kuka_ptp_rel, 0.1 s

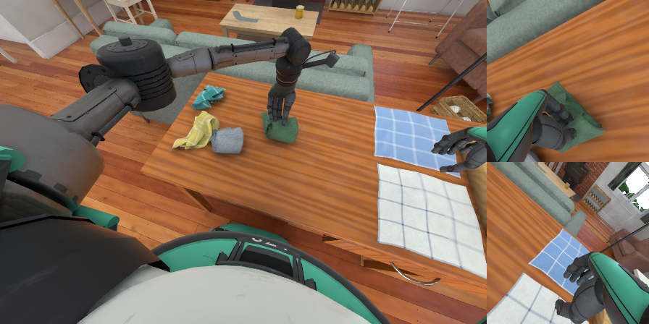R joints -22 66 28 119 59 -62 19, 445 -414 896, 1 0 -100, 100 0 1, 40, tips 15 19 124, 21 74 125, 4 74 125, -12 75 121, -28 77 109. L joints 85 14 -88 67 77 -84 68, 527 -3 847, -55 -13 -83, -80 -20 56, 1, tips 14 -37 125, 20 -53 126, 4 -53 125, -12 -45 121, -27 -49 109. Torso joints 244. Base. Head 15 55. Camera 121 18 1276, 45 15 -88, 26 -97 -3

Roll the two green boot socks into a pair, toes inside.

R: GRIP(39.5)
L: PTP_REL {A1 -0.41, A2 -1.37, A3 0.55, A4 -4.23, A5 0.76, A6 -0.12, A7 -1.54}
L: GRIP(0.0)
